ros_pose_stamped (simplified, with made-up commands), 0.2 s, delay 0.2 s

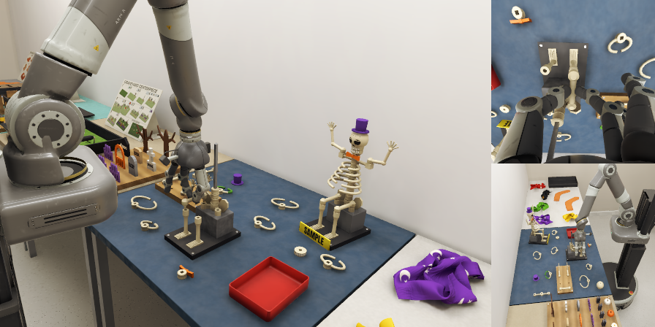R 431 127 143, 4 0 -100, -15 99 0, 5, tips 0 -16 176, 30 95 176, 0 13 178, -30 95 176. Base. Camera -13 -755 636, 54 76 -37, 82 -56 5
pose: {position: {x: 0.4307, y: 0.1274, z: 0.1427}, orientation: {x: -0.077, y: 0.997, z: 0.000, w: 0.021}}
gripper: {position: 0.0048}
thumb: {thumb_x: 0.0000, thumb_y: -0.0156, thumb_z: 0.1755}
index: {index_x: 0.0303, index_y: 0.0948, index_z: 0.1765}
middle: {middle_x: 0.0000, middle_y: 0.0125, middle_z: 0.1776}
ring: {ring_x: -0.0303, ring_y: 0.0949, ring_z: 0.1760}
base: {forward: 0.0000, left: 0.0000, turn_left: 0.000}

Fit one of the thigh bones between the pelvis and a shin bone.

pose: {position: {x: 0.4314, y: 0.1275, z: 0.1340}, orientation: {x: -0.077, y: 0.997, z: -0.003, w: 0.020}}
gripper: {position: 0.0000}
thumb: {thumb_x: 0.0000, thumb_y: -0.0045, thumb_z: 0.1712}
index: {index_x: 0.0303, index_y: 0.0944, index_z: 0.1767}
middle: {middle_x: 0.0000, middle_y: -0.0043, middle_z: 0.1704}
ring: {ring_x: -0.0303, ring_y: 0.0948, ring_z: 0.1761}
